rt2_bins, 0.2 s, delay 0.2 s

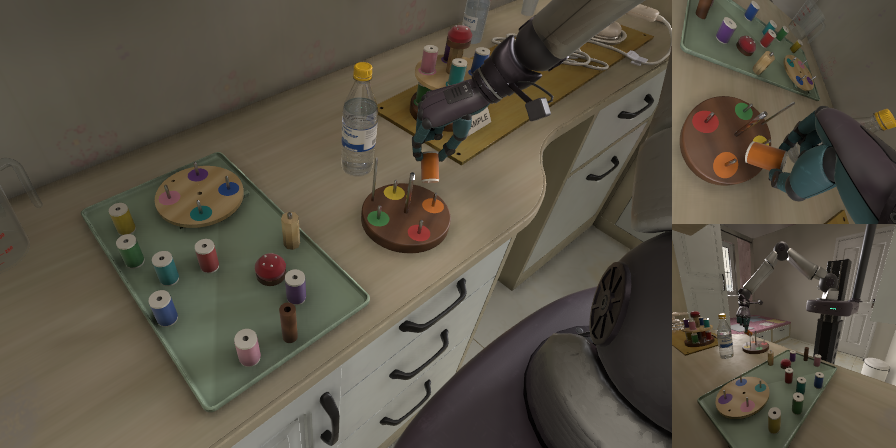R 494 -288 105, 14 1 -99, 52 85 8, 11, tips 15 29 124, 15 65 125, 6 45 63, -10 43 56, -22 42 51. Base. Camera 80 247 613, 54 -43 -72, -61 -79 2

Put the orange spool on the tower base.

0 122 126 130 117 104 137 255 128 128 128 128 128 128 128 128 128 128 128 128 128 128 128 128 128 128
